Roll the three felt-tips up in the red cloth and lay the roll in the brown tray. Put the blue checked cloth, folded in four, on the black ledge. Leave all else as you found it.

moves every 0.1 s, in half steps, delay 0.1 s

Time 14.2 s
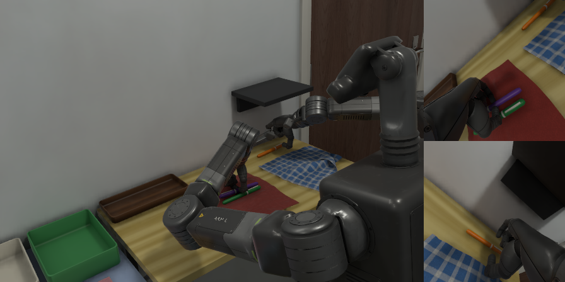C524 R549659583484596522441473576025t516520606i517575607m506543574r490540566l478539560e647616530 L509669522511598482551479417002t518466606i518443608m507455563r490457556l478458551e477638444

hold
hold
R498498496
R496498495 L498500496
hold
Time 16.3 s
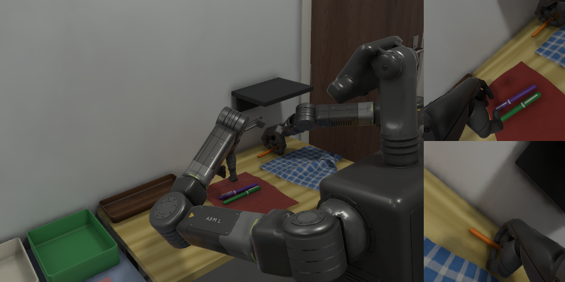C524 R544670588488598517441479578007t517530606i518561608m506543574r490540566l478539560e638620532 L499654515508599486550484415014t517473606i517432607m507457573r490459564l478460557e471633439

Rt501504500i501495500 L418488439508508505500
Rt500504500i500498500 L419488437508508505500r500500502l501500501
Rt500501499i500498499 L419488437510508504500
Rt500502498i500496497m500500498r500501498l501500498 L416490438510506504500
Rt501504497i502493496m500500497r500500497 L418490439508506505500
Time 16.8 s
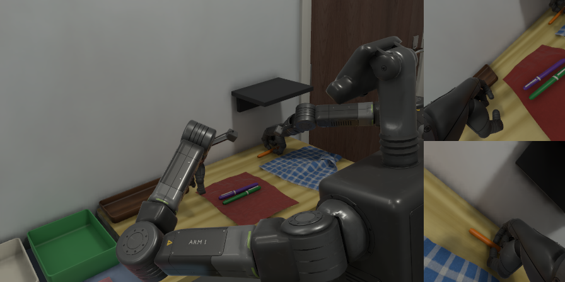C524 R544670588488598517441479578003t517533607i518558608m506543574r490540566l478539560e638620532 L476652499503600495544494410014t517473606i517432607m507457574r490459566l479461559e457634415

Ri501494496m500500497r500500497l501500497 L426490444508506505500
Rt500505498i501492496m500500497r500500497 L447492457505506503500
Rm500500497r500500497l501500498 L466494472503504502500
Rm500500497r500500497l501500498 L484496488
Rm500500497r500500497l500500498
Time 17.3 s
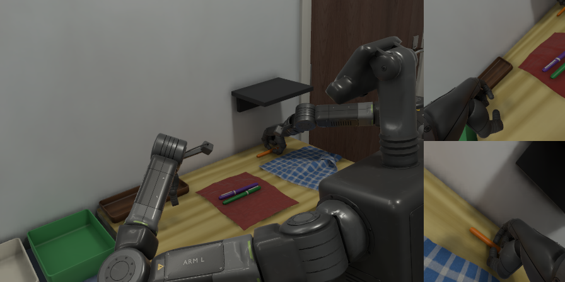C524 R544670588488598518441479578002t518533606i518557608m506543569r490540561l479540556e638620532 L461650488500600500540500408014t517473606i517432607m507457574r490459566l479461559e453634396

hold
Rm500500497r500501497l500500498
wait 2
R503500499m500501498r500501499l500501499 L503496499
hold
L503498499
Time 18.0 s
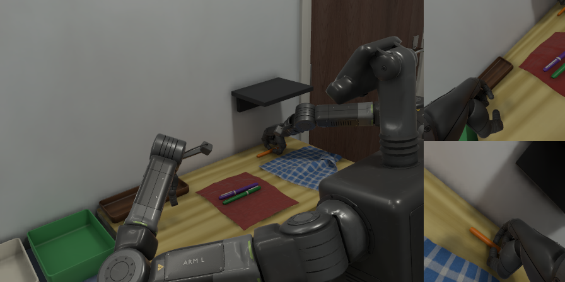C524 R544670588488598518441479578002t518533606i518557608m506544564r490541557l479540552e638620532 L461650488500600500540500408014t517473606i517432607m507457574r490459566l479461559e453633395

R503500499m500501499r499501499l500501499
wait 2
Lt501502503i499497505m499500503
Lt501511513i500486515m499497520
Lt500525517i502473517m498476541
Lt499532513i505471511m500453544
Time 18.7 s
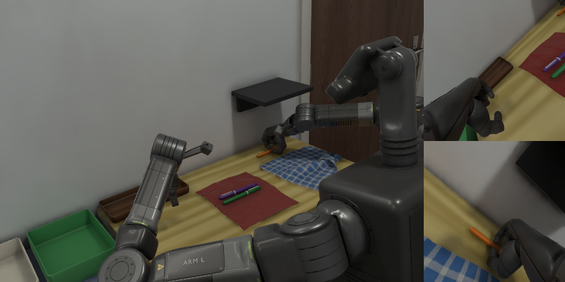C524 R544670588488598518441479578003t518533606i518557608m506545562r490542556l478541551e638620532 L461650488500600500540500408026t518480615i516422619m506456587r490459566l479461559e453634396

Lt498527504i505481502m501442529
Lt498515499i505492500m502464510
Li503495499m501480501
hold
hold
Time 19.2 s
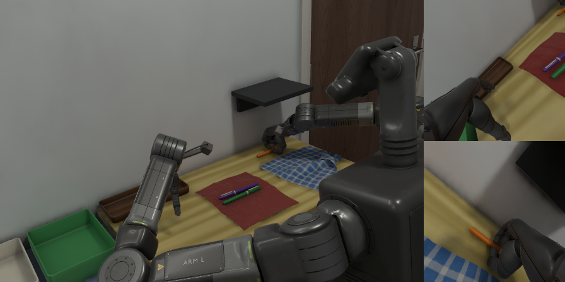C524 R544670588488598518441479578003t518534606i518557608m506545562r490542556l478541551e638620532 L461650488500600500540500408096t515512623i524395625m506396626r490459566l479461559e453634396

R504490498 Lt500496501i500508501m500506499
R506478494e504486500 Lt500490501i500512501m500511499
R512462481505500503500e521480497 Lt500488501i500512501m500511500
R518452464507500504500 Lt500487500i500511500m500512500
R504452444502502501500 Lt500489500i500511500m500512500
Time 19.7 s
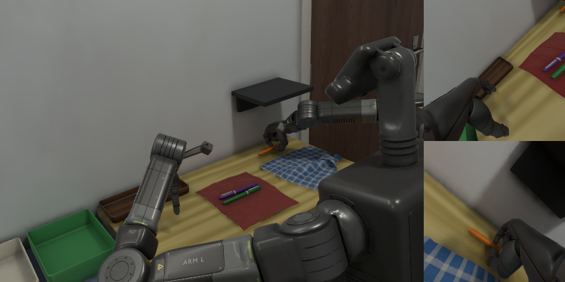C524 R546665586487597520441477578003t518533606i518557608m506545562r490542556l478541551e641617532 L461650488500600500540500408080t515501625i524407626m506405625r490459566l479461559e453634396

R482462427495502497500 Lt500488500i500510500m500512500
R455476417488504493500 Lt500488500i500510500m500512500
R438490414483504489500 Lt500489500i500511500m500512500
R431494414481504488500e418480510 Lt500490500i500512500m500512500
R430494412481504488500e411478506 Lt500491500i500506500m500505500
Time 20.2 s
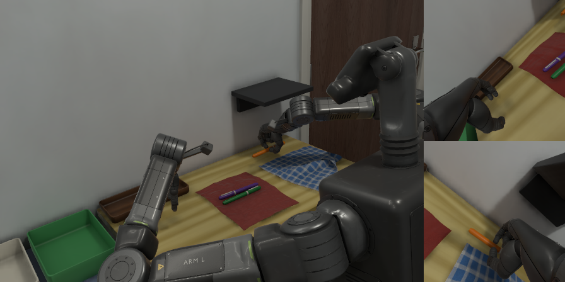C524 R537658565493599511443486581003t518533606i518557608m506545562r490542556l478541551e636614532 L461650488500600500540500408043t515483624i524425626m506425625r490459566l479461559e453633396

R433494411481504486500e407482501 Lt500497500i500505500m500505500
R435494412481504486500e406486495 Lt500497500
R432494413480504487500e403488489 Lm500501500
R433494415481506488500e405490483 Lt500493499i500504499m500503499r500500498l500500499
R434498416481506488500e403494477 Lt500499500i500501500m500501500r500501500l500500501
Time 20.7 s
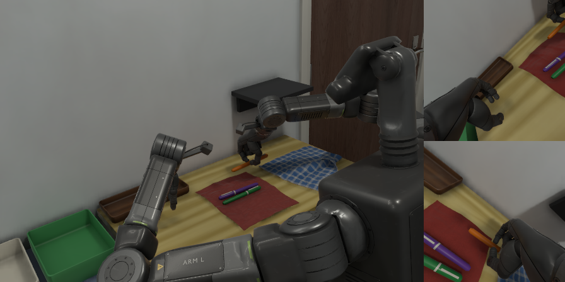C524 R519657541505600494446508584003t518533606i518557608m506545562r490542556l478541551e612609532 L461650488500600500540500408030t515476625i524432626m506431625r490459566l479461559e453633396

R440506422483504489500t499505498r500501500e414498475 Lt500499500i500499500l500500501
R460528444488502493500 Li500498500m500499500r500500501
R482550472 Lm500499500
R498550492498500499500
R503536499
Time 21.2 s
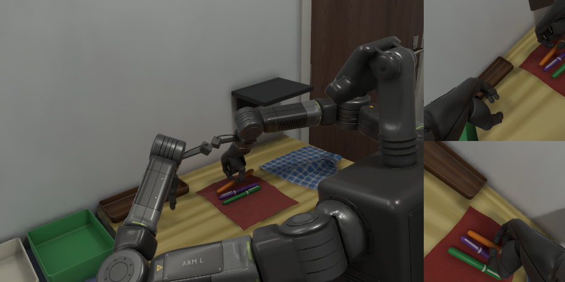C524 R507665527512598483449521584003t517533607i518557608m506545562r490543556l478541551e594611527 L461650488500600500540500408028t515475624i524432625m506432625r490460566l479461560e453633396

R502516501
R503504499
hold
hold
hold
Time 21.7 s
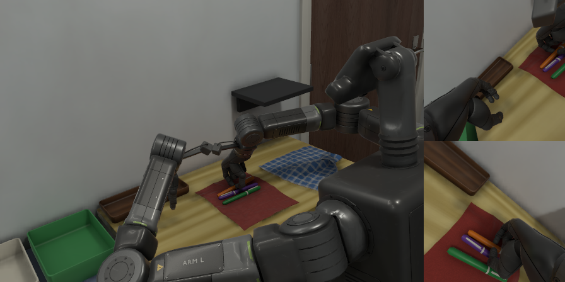C524 R507668527512598483449521584003t517533607i518557608m506545562r490543556l478541551e594614527 L461650488500600500540500408028t515475624i524432625m506432625r490460566l479461560e453633396

hold
hold
R504496500 L504496500
hold
hold
hold
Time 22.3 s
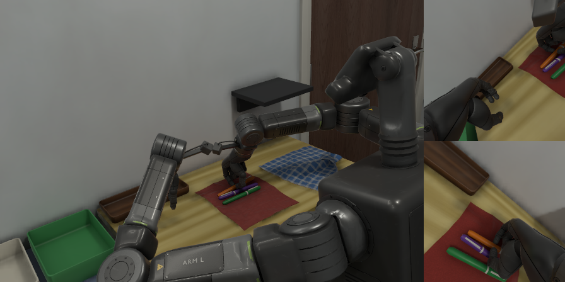C524 R508668527512598483449521584003t517533607i518557608m506545562r490543556l478541551e594614527 L461650488500600500540500408028t515475624i524432625m506432625r490460566l479461560e453633396

Rt500502499i501496498
R502494501t499500500i500499500
R503490499t500499500i500501500
R503486499t500498500i500502500
R503480499t501497500i500503499
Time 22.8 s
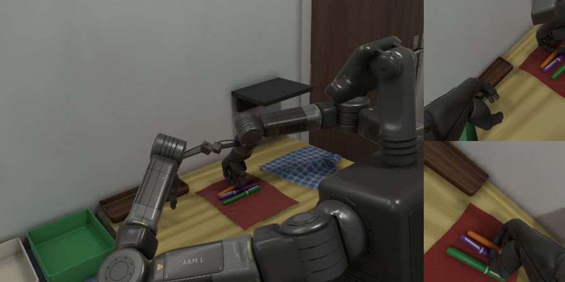C524 R508667527512598483449521584004t517533607i518558608m506545562r490543556l478541551e594613527 L461650488500600500540500408028t515475624i524432625m506432625r490460566l479461560e453633396

R503472499t500497500i499503500 L505498503
R503458499t500493501i499509500m500499505r500498504l500499501 L515500517500498500500
R511446502t500496500m500498507r500499504l501498505 L529500537500496500500
R536448513502498504500m500499508r500498507l501499504e536472511 L546500559500494500500e512500571
R567462525504496505500t500500499m500500506e569478522 L555502574500494500500e520498585
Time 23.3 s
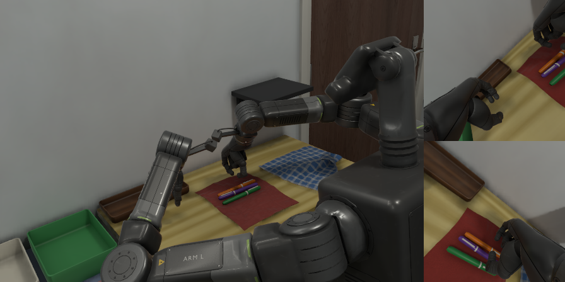C524 R509657527512598483449520584015t517526607i517567608m506544568r490541560l478540554e594609527 L465651494500600500541500409028t515475624i524432625m506432625r490460566l479461560e454634401

R588476534506494506500m500500505r500500503l500500502e593490525 L562504581500494500500
R594486535507492507500r500500502 L561504580499492502500
R598490535510492506500r500500502l500500502 L559504579501492503500
R598490535508492505500r500500502 L557502578502492501500
R596490534508492505500l500500502 L559502579500492500500
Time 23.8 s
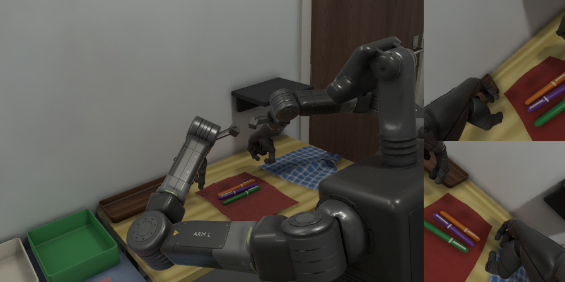C524 R532652537506599491443511581015t517526606i517568608m506543574r490540565l478540557e619607533 L480652515500600499547500412028t515475624i524432625m506432625r490460566l479461560e461634425

R596490534508494505500r500500501e612504490 L560506578500492500500
R595490536507494507500l501500501e606504481 L561514571502494501500
R590490533506494506500l501499501e600508475 L562520560
R571492526507494504500 L552522542
R550494517505496503500 L536518525
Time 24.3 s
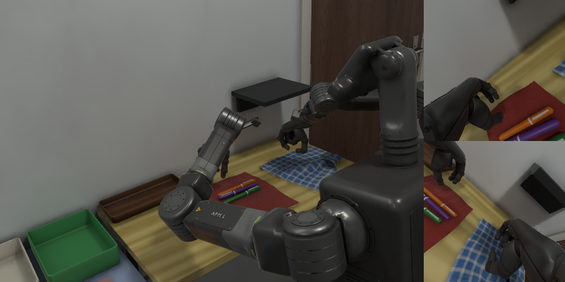C524 R557650547501600498438502578015t517526606i517568608m506543574r490540566l479539559e649609529 L497656535500600499552499414028t515475624i524432625m506432625r490460566l479461560e475633445

R526496507 L517512511
hold
hold
hold
hold
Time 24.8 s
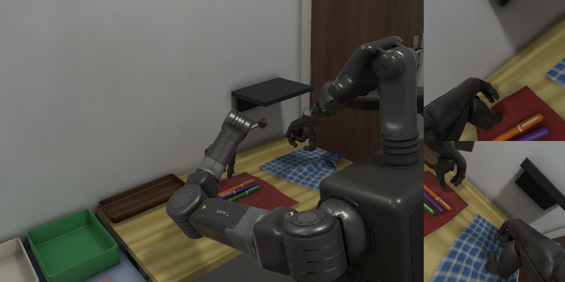C524 R562650549500600500437500577015t517526606i517568608m506543574r490540566l479539560e657610526 L500658537500600500552500414028t515475624i524432625m506432625r490460566l479461560e479634448

hold
hold
R498498496 L498496496
hold
R498496496 L498498496
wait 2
Rt500500501i500501502m500500501
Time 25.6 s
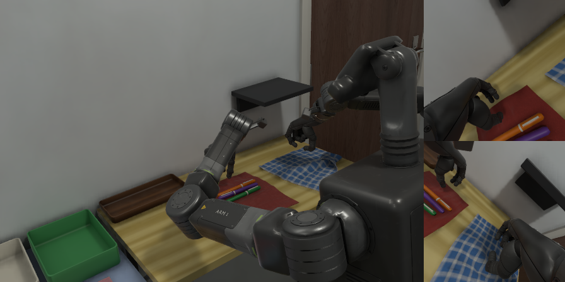C524 R562650549500600500437500577015t517526606i517568608m506543574r490540566l479539560e656610527 L500658537500600500552500414028t515475624i524432625m506432625r490460566l479461560e479634448

R499498497t501494509i499509510m499501512
Rt500481517i501523517m498514535
Rt500470515i504530513m499537546
Rt498469507i506526505m501557536
Rt499481501i506512500m502542517
Rt498492499i503506499m501527502
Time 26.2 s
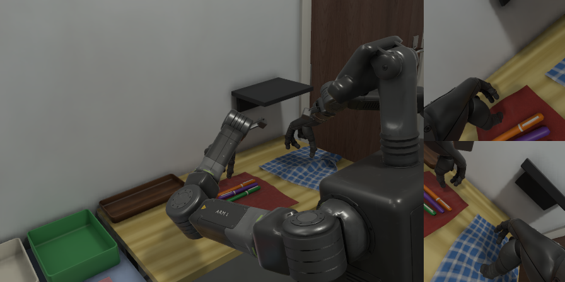C524 R562650549500600500437500577077t517497624i520600625m505578623r490540566l479539560e656610527 L500658537500600500552500414028t515475624i524432625m506432625r490460566l479461560e479634448

Rt499497499m500512499
hold
L499504497500498500500
L499518497
L498528499
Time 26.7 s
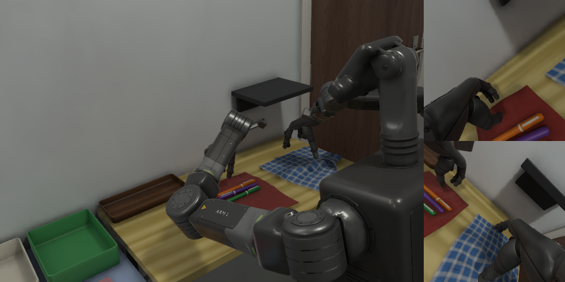C524 R562650549500600500437500577096t515488623i523606624m506606625r490540566l479539560e656610527 L500659537500600500552500415028t515475624i524432625m506432625r490460566l479461560e479634448

L497530498501498498500
L498526496
L499518497
L501508498
hold
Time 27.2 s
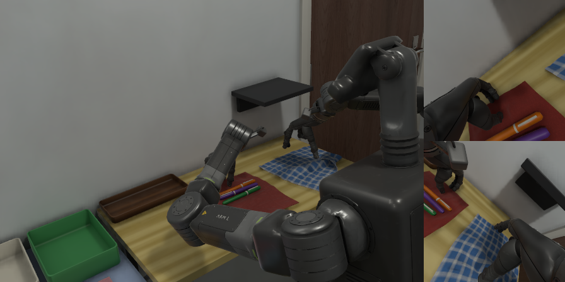C524 R562650549500600500437500577096t515487623i523606624m506606625r490540566l479539560e656610527 L499666537501600500553500415028t515475624i524432625m506432625r490460566l479461560e479638447

L499506497
Le497496501
hold
hold
hold
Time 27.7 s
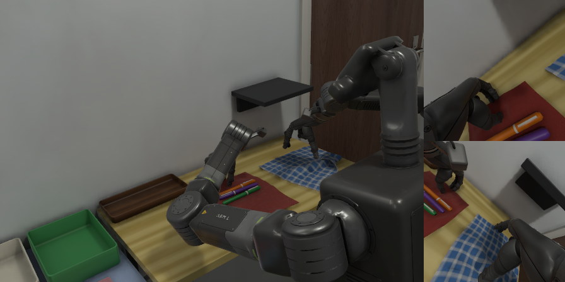C524 R562650549500600500437500577096t515487623i523606624m506606625r490540566l479539560e656610527 L500666537500600500553500415028t515475624i523432625m506432625r490460566l479461560e479637447

Lt500495500i500504500m500504500
hold
Li500504500m500504500
L499508497t500494499i500504500m500504500
Lt500494499i500504500m500504500
Li500504500m500504500
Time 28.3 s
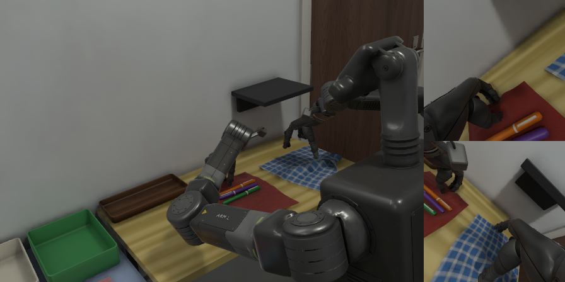C524 R562650549500600500437500577096t515487623i523606624m506606625r490540566l479539560e656610527 L500666537501600500553500415022t515473625i523437625m506437625r490460566l479461560e479637447

Lt500495500i500504500m500504500
Lt500495500i500504500m500504500
Lt501495500i500504500m500504500
Lt501493499i500504500m500504500
Li500504500m500504500
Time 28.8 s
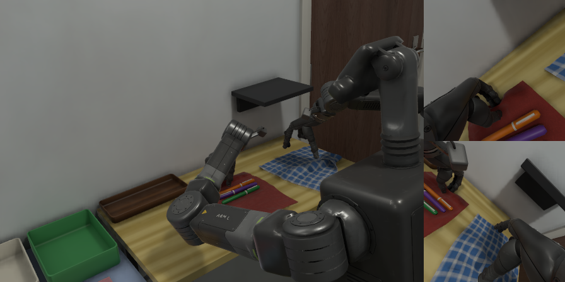C524 R562650549500600500437500577096t515487623i523606624m506606625r490540566l479539560e656610527 L500666537501600500553500415012t514469625i524443625m506443625r490460566l479461560e479637447

L497506498t501492499i500505500m500504500
L498492496i500505500m500505500
L503474492501500503500t500494500i500505500m500505500
L509456482507500504500t500496500i500505499m500505500
L516450470512500507500t500495500m500504500
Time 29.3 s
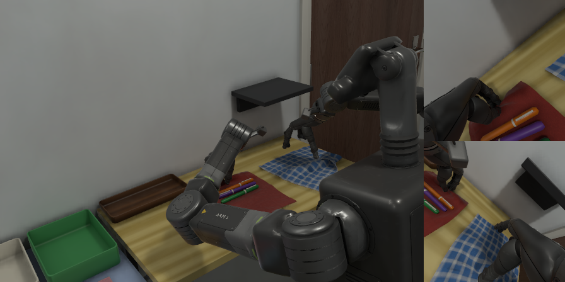C524 R562650549500600500437500577096t515487623i523606624m506606625r490540566l479539560e656610527 L500664537500600500553500415000t515463624i524449626m506449625r490460566l479461560e479636447

L524462458514500508500t500493499
L528478451515500510500t500493499
L531492446514500511500t500491497i499503499m500505497r500500499l500500499
L531498446512500510500t501487495i498505498m499508496r500500497l500500497
L527506453514500508500t501483494i497507497m499510495e488514481
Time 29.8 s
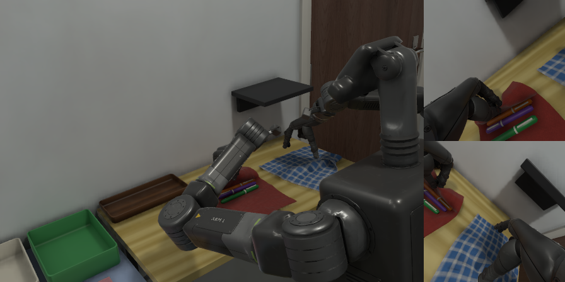C524 R562650549500600500437500577096t515487623i523606624m506606625r490540566l479539560e656610527 L506656527492599512552515416000t515462626i525451625m507450627r490460566l479461560e475637442

L524518458514500508500i497507497r500500497l501500497e490516482
L518522467512500510500r500500497l501499498
L516522475511500509500r500500497l501499498
L510514485507500504500m497509495r500500497l500500498
L503504492r500500497l500500498
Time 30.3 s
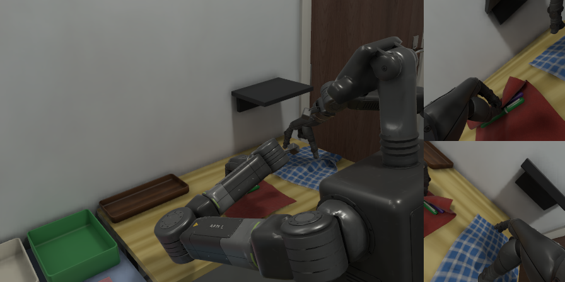C524 R562650549500600500437500577096t515487623i523606624m506606625r490540566l479539560e656610527 L512660518483596524551529419000t515462625i524451625m508451627r490460561l479460555e472642438

Ll500500498
Lr500499497l500499498
Ll500499498
hold
Lr499499499l500499499
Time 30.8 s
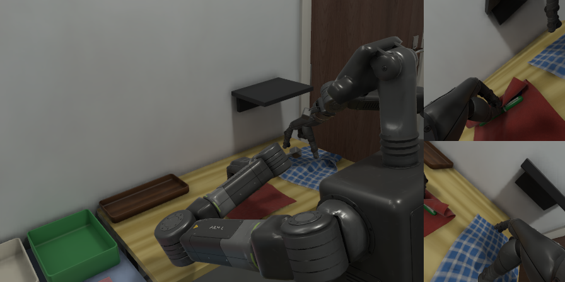C524 R562650549500600500437500577096t515487623i523606624m506606625r490540566l479539560e656610527 L512661517483595525550530419000t515462625i524451625m507451627r490459557l479459552e472643437

L498498499
Lr500499499
Lr500498499
hold
hold
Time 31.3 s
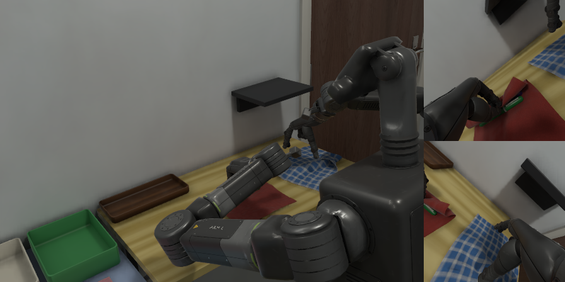C524 R562650549500600500437500577096t515487623i523606624m506606625r490540566l479539560e656610527 L512661517483595525550530419000t515462625i524451625m507451627r490457556l478458551e472643437

L500498496485500490500m498508495
L503496492469500481500t501493497i500497500m499499498r500501502l500500501
L507494485467500477500t500510499i502482502m500482500r500502507l501502505
L513498475472500480500t500521499i502472501m500475499
L520500465482500487500t500523500i500480500m500478499r500501504l501502506e502494504
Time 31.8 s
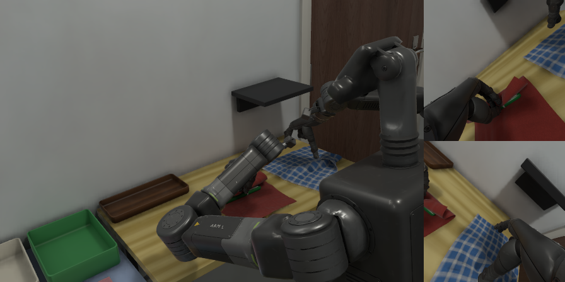C524 R562650549500600500437500577096t515487623i523606624m506606625r490540566l479539560e656610527 L513661515496600506553508416009t515465624i525441626m506441626r490459560l479459554e474642439

L524498458490500494500i498487499m500487499r500500502l500501504e494486499
L527496453r500500502e489478495
L529496450r500500502e486474496
L530492448r500500502e485464498
L531488446e486456500
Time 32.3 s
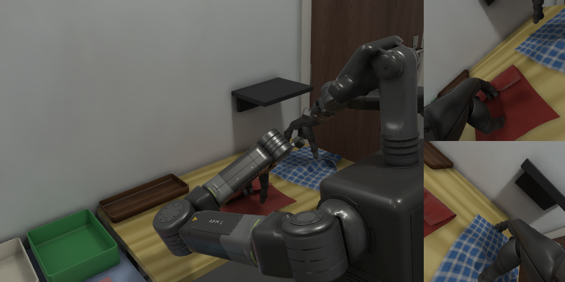C524 R562650549500600500437500577096t515487623i523606624m506606625r490540566l479539560e656610527 L521661503500600500553500415046t515484624i523423626m506423625r490459564l478461559e472637439

L528488451r500501501e489456503
L523490460r500501501e493464503
L513494475e496478502
hold
hold
